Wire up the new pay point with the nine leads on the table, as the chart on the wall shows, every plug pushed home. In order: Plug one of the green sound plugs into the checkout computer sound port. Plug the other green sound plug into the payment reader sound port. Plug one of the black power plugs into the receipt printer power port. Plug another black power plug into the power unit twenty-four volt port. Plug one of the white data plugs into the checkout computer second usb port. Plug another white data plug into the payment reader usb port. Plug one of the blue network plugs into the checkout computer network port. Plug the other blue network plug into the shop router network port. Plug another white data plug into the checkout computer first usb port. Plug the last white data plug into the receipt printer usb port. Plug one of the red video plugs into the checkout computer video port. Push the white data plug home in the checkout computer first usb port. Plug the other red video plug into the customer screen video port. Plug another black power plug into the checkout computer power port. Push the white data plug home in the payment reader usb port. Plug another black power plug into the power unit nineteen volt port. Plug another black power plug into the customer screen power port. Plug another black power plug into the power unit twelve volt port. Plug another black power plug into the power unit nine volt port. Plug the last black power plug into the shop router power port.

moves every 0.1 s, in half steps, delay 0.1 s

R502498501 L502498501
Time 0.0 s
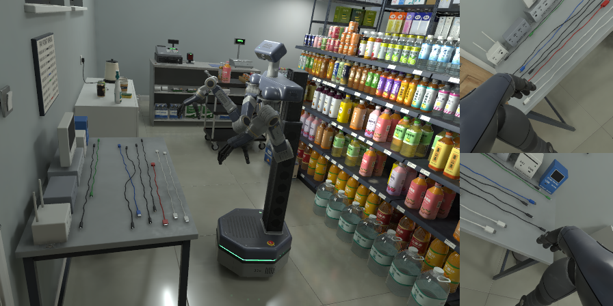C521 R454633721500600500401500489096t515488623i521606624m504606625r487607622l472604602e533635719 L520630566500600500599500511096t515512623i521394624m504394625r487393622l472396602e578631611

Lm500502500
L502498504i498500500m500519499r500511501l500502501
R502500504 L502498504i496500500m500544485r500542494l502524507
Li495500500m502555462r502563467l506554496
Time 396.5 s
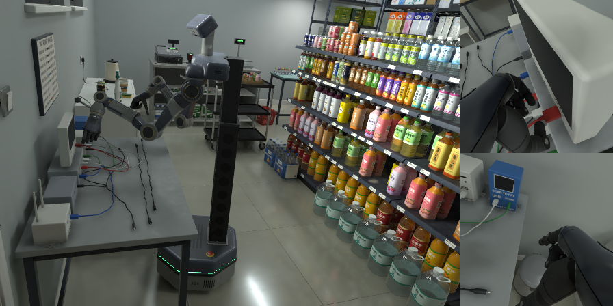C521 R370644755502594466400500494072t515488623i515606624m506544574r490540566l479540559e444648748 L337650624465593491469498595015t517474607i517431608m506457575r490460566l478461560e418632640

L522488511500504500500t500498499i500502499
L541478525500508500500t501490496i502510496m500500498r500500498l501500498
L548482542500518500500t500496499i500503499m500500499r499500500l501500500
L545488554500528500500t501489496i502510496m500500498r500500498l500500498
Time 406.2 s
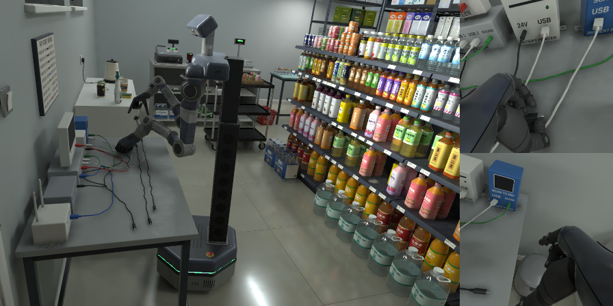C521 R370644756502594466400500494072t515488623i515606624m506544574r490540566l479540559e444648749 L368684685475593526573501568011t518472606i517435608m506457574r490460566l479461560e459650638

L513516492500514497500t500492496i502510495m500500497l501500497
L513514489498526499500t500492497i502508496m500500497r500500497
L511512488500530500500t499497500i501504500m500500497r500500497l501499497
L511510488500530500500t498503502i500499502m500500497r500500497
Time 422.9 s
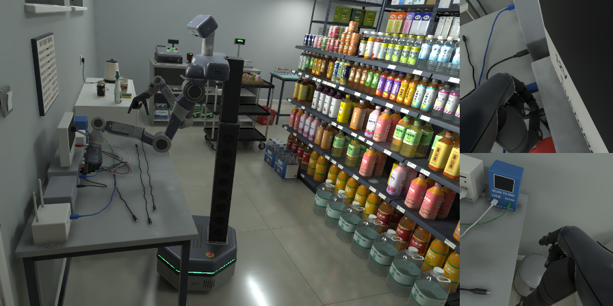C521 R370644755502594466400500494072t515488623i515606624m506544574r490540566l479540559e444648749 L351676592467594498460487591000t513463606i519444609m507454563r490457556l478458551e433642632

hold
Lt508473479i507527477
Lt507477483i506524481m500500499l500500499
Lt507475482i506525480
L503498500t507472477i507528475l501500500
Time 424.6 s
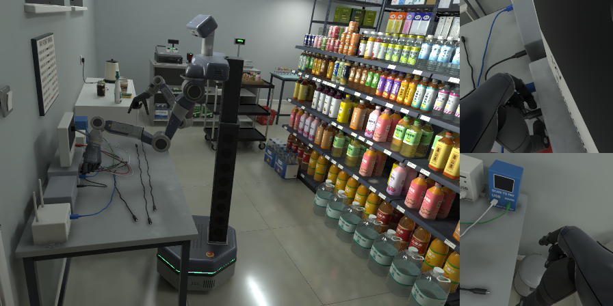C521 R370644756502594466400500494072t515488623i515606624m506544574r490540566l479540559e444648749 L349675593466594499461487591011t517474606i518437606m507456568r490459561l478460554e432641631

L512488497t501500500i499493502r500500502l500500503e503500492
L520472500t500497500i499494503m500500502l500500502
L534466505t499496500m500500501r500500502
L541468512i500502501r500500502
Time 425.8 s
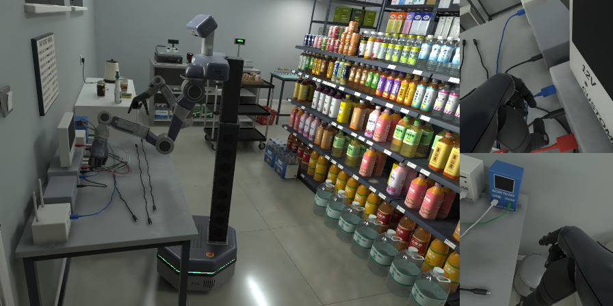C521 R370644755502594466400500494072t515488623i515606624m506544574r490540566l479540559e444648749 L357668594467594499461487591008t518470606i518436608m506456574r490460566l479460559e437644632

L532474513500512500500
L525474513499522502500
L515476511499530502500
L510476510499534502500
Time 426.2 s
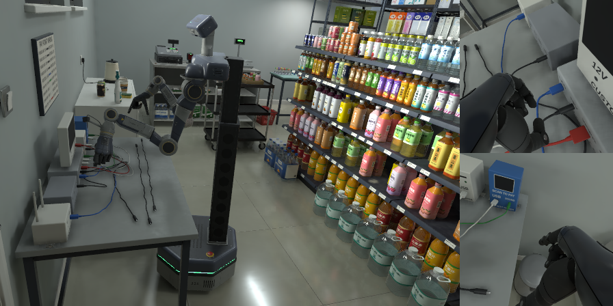C521 R370644755502594466400500494072t515488623i515606624m506544574r490540566l479540559e444648749 L362663597466594503473487595008t518470606i518436608m506456574r490460566l479460559e443646632

L509476509498536503500
L509478509498536503500
L509478511498536503500
L509478511498536503500
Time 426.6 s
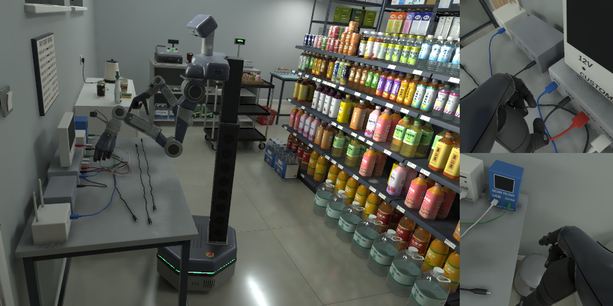C521 R370644755502594466400500494072t515488623i515606624m506544574r490540566l479540559e444648749 L364658599466594511500488599008t518470606i518436608m506456574r490460566l479460559e448648633

L509476509499536502500
L509476509499536502500
L509478509498536503500
L507478510498536503500
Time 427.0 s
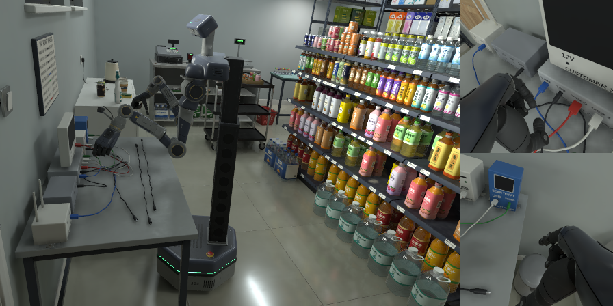C521 R370644755502594466400500494072t515488623i515606624m506544574r490540566l479540559e444648749 L365653602469593519527490596008t518470606i518436608m506456574r490460566l479460559e452649633

L509478509499534502500
L507476510498534503500
L509478511498536503500
L511482513499536502500
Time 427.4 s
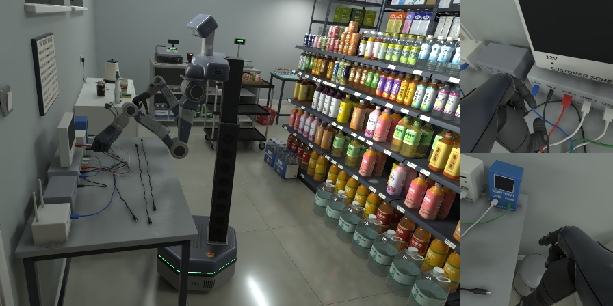C521 R370644755502594466400500494072t515488623i515606624m506544574r490540566l479540559e444648749 L367648604473593525552493585008t518470606i518436608m506456574r490460566l479460559e453649632

L511486515499534502500
L512492518498534503500
L513496519498536503500
L515498521499536502500
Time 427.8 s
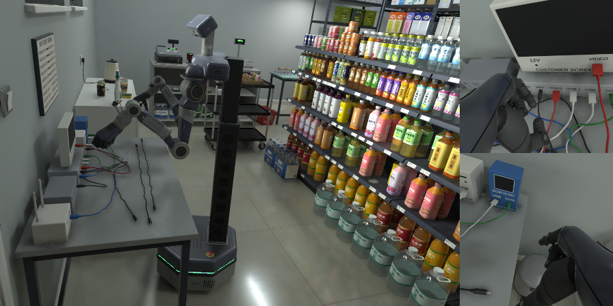C521 R370644755502594466400500494072t515488623i515606624m506544574r490540566l479540559e444648749 L369646608479593529573495568008t518470606i518436608m506456574r490460566l479460559e454649632

L515500521499536502500
L515498521499536502500
L515496521499534502500
L512496521498534503500
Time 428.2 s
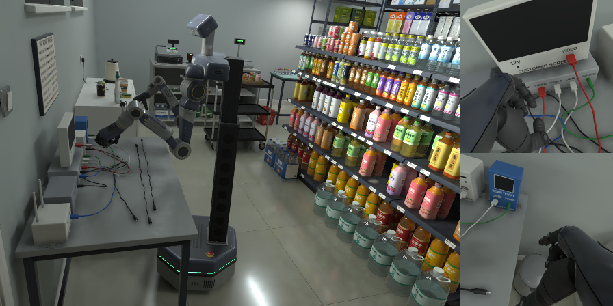C521 R370644755502594466400500494072t515488623i515606624m506544574r490540566l479540559e444648749 L372646613486593533589497546008t518470606i518436608m506456574r490460566l479460559e455649632

L514496522498536503500
L515496521499536502500
L515496521499536502500
L514496522499536502500
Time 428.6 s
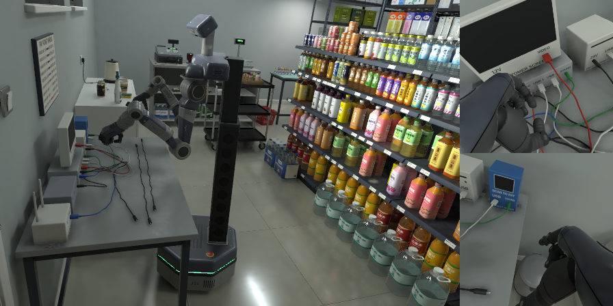C521 R370644755502594466400500494072t515488623i515606624m506544574r490540566l479540559e444648749 L375645618494594534598499521008t518470606i518436608m506456574r490460566l479460559e454649631

L510496517499526502500
L505498506500512500500
L503500502
hold
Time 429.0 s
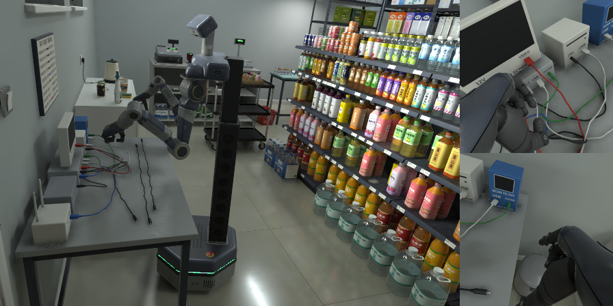C521 R370644755502594466400500494072t515488623i515606624m506544574r490540566l479540559e444648749 L377645620499594534600500505008t518470606i518436608m506456574r490460566l479460559e453649630

hold
hold
hold
L502500501
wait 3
B500500505
B500501518
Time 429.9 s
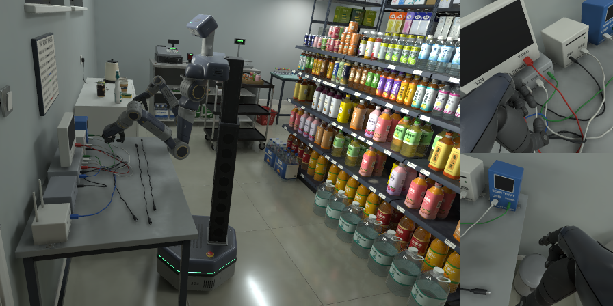C521 R370644755502594466400500494072t515488623i515606624m506544574r490540566l479540559e444648748 L377645620499594534600499506008t518470606i518436608m506456574r490460566l479460559e453649630

B499503536
B499504550
B498504558
B498504559
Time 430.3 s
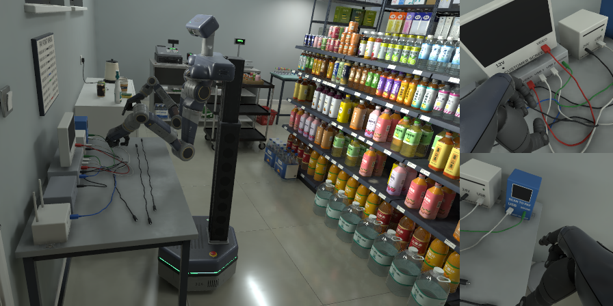C521 R363644737507594467402500480072t515488623i515606624m506544574r490540566l479540559e437648741 L389645605494594534598499519008t518470606i518436608m506456574r490460566l479460559e463649625

B499503552
B500502539
B500501521
hold
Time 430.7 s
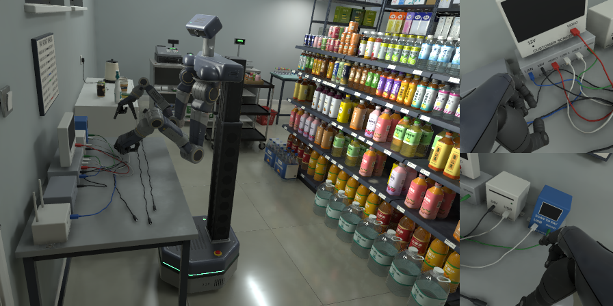C521 R359644721510594468405500468072t515488623i515606624m506544574r490540566l479540559e432648734 L401645593490594533595499531008t518470606i518436608m506456574r490460566l479460559e472649622

hold
hold
hold
hold
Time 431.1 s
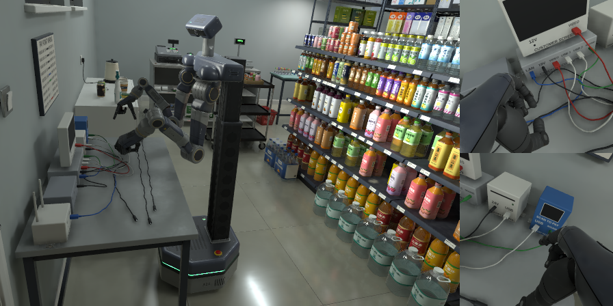C521 R359644721510594468405500468072t515488623i515606624m506544574r490540566l479540559e432648734 L401645593490594533595499531008t518470606i518436608m506456574r490460566l479460559e472649622

R487508493500516500500t500510501i500496501
R473516486500532500500t500516501i499489502
R468518482500538500500t500515498i500489501
R468518482499538502500t500512493i500487495
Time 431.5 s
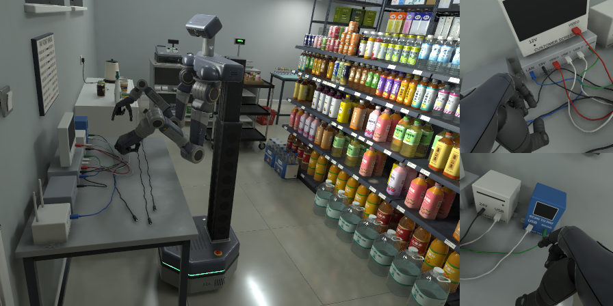C521 R354647719505594466401500487053t515502624i515595626m506544574r490540566l479540559e435649733 L401645593490594533595499531008t518470606i518436608m506456574r490460566l479460559e472649622

R470518483499538502500t501512486i500489491
R471518482500538500500t501510485i501486483
R468518482500538500500t501511489i501489487
R468518482499538502500t501512495i501490492
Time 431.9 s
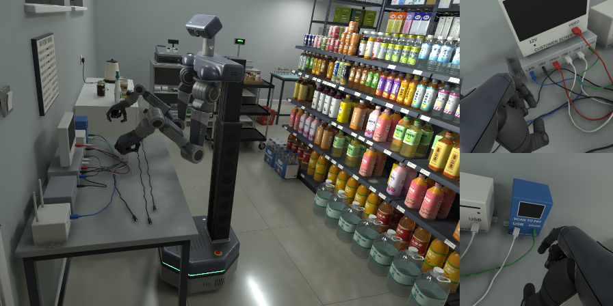C521 R346651715495594466401500516030t516516608i516578610m506544574r490540566l479540559e438649732 L401645593490594533595499531008t518470606i518436608m506456574r490460566l479460559e472649622

R468518482499538502500i501491498
R470518483500538500500t500502499i501496499r500500499
R468518482500538500500t499498500i500497500r500501500
R468518482499538502500t500499500i500498500r500501500
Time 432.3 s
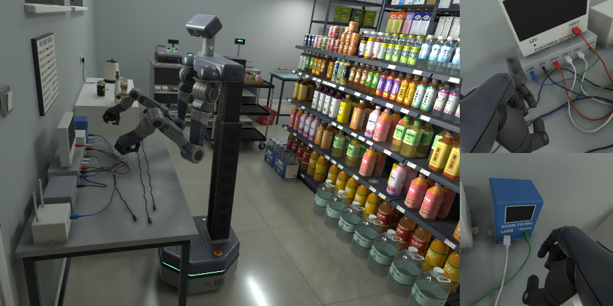C521 R338655711485594468410500543019t517523606i517570607m506544574r490540566l479540559e436649730 L401645593490594533595499531008t518470606i518436608m506456574r490460566l479460559e472649622

R470518481499536502500
R470518481498538499500t500502499i500497499
R468518482498538499500t500508498i501492497m500499498r500500498l500500498
R468518482500538500500t500502499i500498499m500499500r500499500l500499500
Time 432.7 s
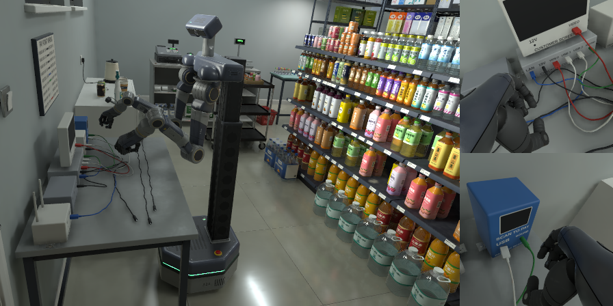C521 R331660707477593473426501567015t517525606i517566607m506544573r490541566l479540559e430647726 L401645593490594533595499531008t518470606i518436608m506456574r490460566l479460559e472649622

R470518483500538500500t501500501i500502501m500500501
R473518483499538502500
R477518488499538502500t500499501
R480518490500538500500
